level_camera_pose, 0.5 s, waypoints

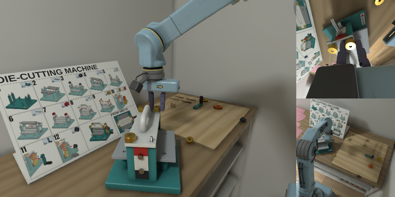R 12 191 494, 0 100 0, 95 0 -30, 22. Base. Camera 336, -1 32 95, 100 3 0
R503548374500600500595500470022 B500500500

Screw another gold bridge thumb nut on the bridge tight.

R505548376500600499520499402017
